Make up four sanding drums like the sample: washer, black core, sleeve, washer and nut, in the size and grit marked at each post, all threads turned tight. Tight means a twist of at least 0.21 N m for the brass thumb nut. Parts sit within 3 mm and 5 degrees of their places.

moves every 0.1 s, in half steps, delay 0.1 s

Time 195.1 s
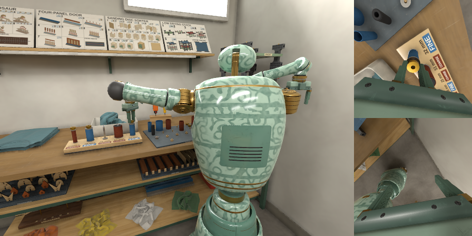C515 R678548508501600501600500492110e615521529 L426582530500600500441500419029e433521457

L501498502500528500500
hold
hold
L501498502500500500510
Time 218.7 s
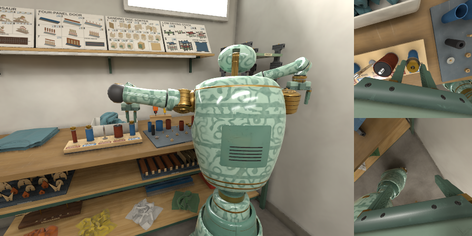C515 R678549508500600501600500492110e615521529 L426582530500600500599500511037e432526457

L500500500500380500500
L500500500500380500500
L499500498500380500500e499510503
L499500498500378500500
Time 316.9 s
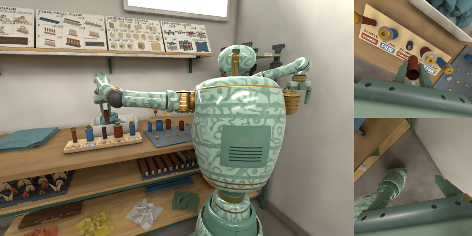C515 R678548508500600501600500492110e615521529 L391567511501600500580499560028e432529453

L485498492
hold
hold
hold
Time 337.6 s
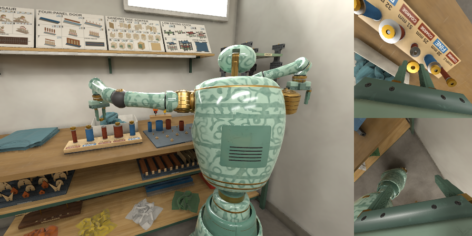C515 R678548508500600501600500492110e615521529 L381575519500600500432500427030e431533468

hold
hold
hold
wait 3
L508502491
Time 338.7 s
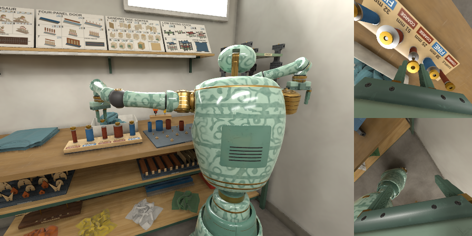C515 R678548508500600501600500492110e615521529 L384578515499600500432500427030e431531460

L505516496
L499512498
L500512500
L501508497
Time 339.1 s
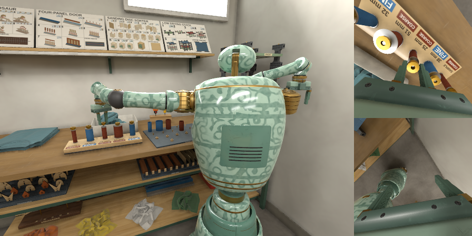C515 R678548508500600501600500492110e615521529 L385581515500600500432500427030e431532459

L502504499
hold
hold
L500500500500548500500
L500500500500596500500e500500500
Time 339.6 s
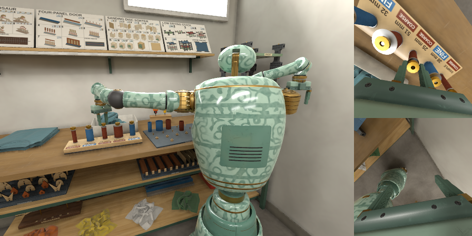C515 R678548508500600501600500492110e615521529 L385582515500600500430500429030e431532458

L500500500498618501500
L500500500498620501500
L500500500500622500500
L500500500500620500500e501496497
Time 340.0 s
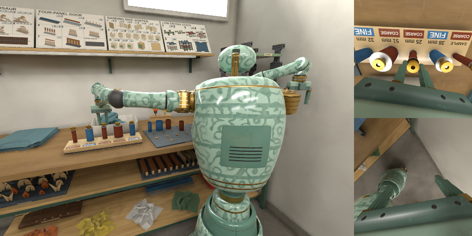C515 R678548508500600501600500492110e615521529 L385582515500600500400500505030e432530458

L500500500500620500500
L500500500500620500500
L500500500501622502500e499496498
L500500500501620502500
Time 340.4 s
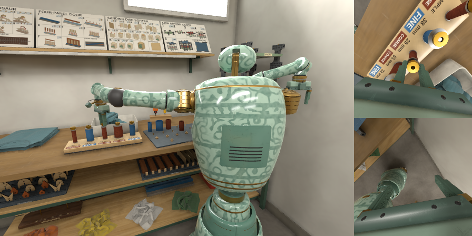C515 R678549508500600501600500492110e615521529 L385582515500600500440500580030e432529458

L500500500500620500500
L500498500498620501500
L500498500501620502500e498498501
L500498500500622500500
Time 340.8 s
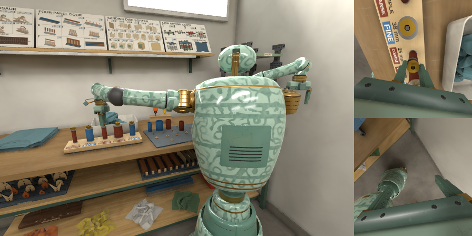C515 R678549508500600501600500492110e615521529 L385582515500600500522500598030e432528458

L500498500500622500500
L500498500500620500500
L500498500500620500500
L500498500500620500500e500500500
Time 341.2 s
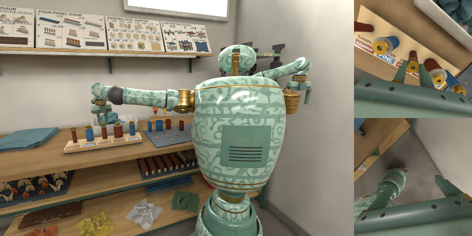C515 R678548508501600501600500492110e615521529 L385582514501600500589499546030e432526459

L500498500500622500500
L500498500500620500500
L500498500501620502500
L501498502500620500500
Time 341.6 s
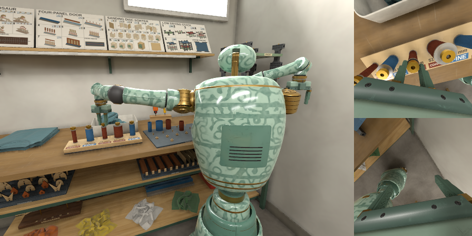C515 R678548508500600501600500492110e615521529 L385582514501600500592499462030e432525459

L501498502498622501500e501498504
L501498502498622501500
L501498502500620500500
L500498500500612500500
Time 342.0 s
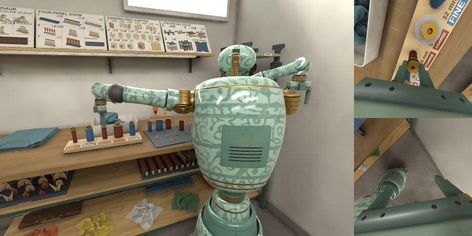C515 R678548508501600501600500492110e615521529 L385583514500600500530500405030e432524459

L500498500500574500500
hold
hold
hold
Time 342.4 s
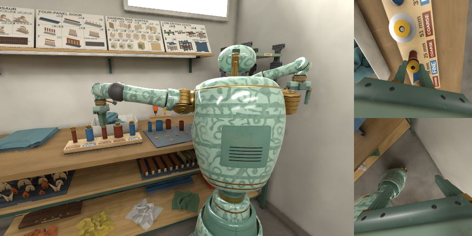C515 R678548508501600501600500492110e615521529 L385583514500600500487500401030e432523459

L501498502500500500510
L501498502500500500508e498508501
hold
L499498498
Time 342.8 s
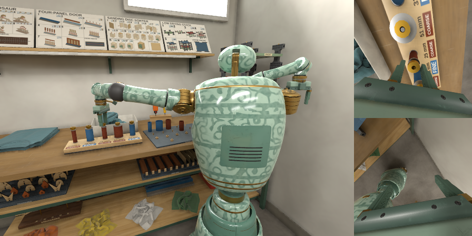C515 R678548508500600501600500492110e615521529 L385582515500600500487500401038e432524459

L499498498500474500500
L500494500500432500500
L502494499500398500500
L502496499500388500500
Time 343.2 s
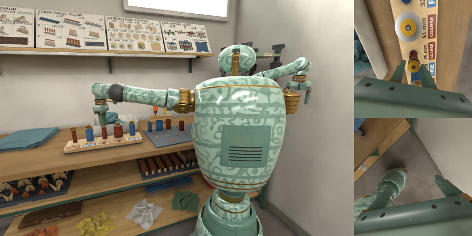C515 R678549508500600501600500492110e615521529 L385582515500600500518500402038e432524459

L499498498502386499500e497512499
L499500498502386499500
L500500500500386500500
L502500499500386500500
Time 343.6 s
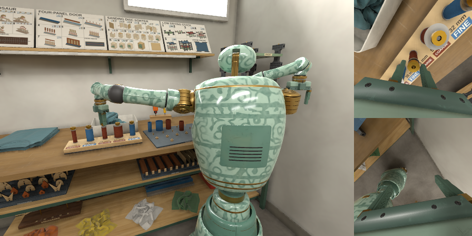C515 R678548508500600501600500492110e615521529 L385582515501600500585499447038e432526459

L502500499501388502500
L499498498501388502500e499508496
L499498498502386499500
L500500500502386499500
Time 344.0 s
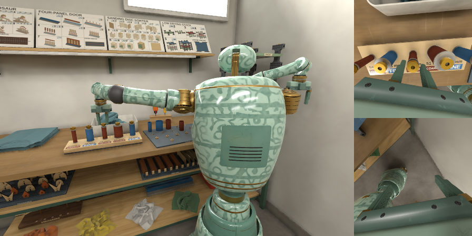C515 R678548508500600501600500492110e615521529 L385581515500600500597500525038e432527459

L499500498500386500500
L500500500500386500500
L500498500500386500500e501510497
L502500499500386500500
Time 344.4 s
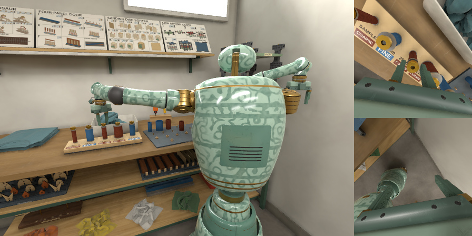C515 R678549508500600501600500492110e615521529 L385582515500600500547500588038e432528459

L502500499500386500500
L501500497500386500500
L499498498500388500500
L499498498500388500500e501508497
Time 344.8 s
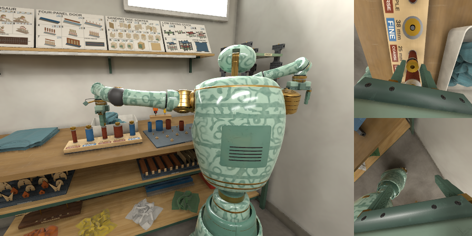C515 R678548508500600501600500492110e615521529 L385582515500600500467500594038e432529459

L500500500500386500500
L500500500501386502500
L502500499500386500500
L502500499502388499500e499510498
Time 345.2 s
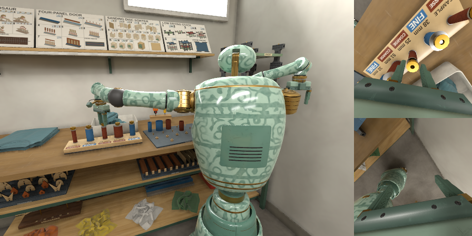C515 R678548508500600501600500492110e615521529 L385582515499600500408499540038e432530458

L500500500502386499500
L500500500500386500500
L501500497500386500500
L501498497500386500500
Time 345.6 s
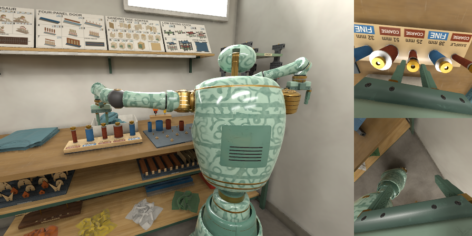C515 R678548508500600501600500492110e615521529 L385582515500600500408500460038e431532459

L499498498500412500484
L500500500500456500500
Le500508500
hold
